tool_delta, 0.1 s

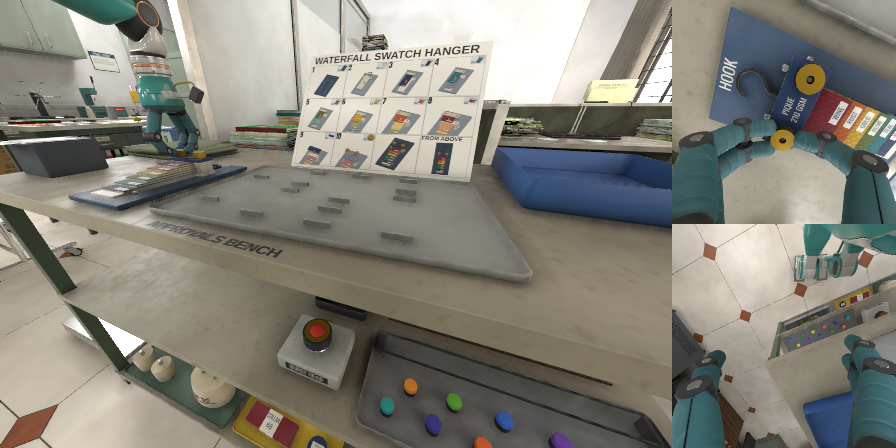R 308 -119 -108, 0 100 -1, -74 1 67, 126, tips 0 -75 146, 12 74 147, -12 74 147. L -347 91 513, 1 100 0, -4 0 -100, 16, tips 0 18 129, 12 -15 130, -12 -16 130. Base. Camera 137, 0 45 89, 100 0 0

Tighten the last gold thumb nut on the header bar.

R500500500i500500500 L500499498501500452486t500499499i500501499m500501499 B500500500
